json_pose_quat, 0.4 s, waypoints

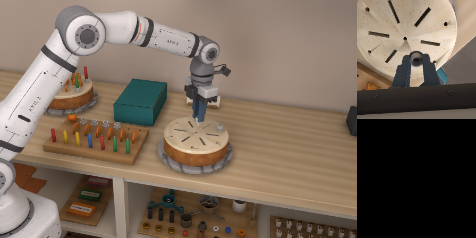R 560 -361 159, -1 1 -100, -55 -83 0, 18. Base. Camera -398 -674 752, 80 32 -52, 39 -92 4
{"arm": {"position": [0.560, -0.361, 0.159], "rotation": [0.003, -0.958, 0.288, 0.005], "gripper": 0.018}, "base": [0.000, 0.000, 0.000]}

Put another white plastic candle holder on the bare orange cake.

{"arm": {"position": [0.557, -0.431, 0.146], "rotation": [0.001, -0.958, 0.288, 0.004], "gripper": 0.000}}
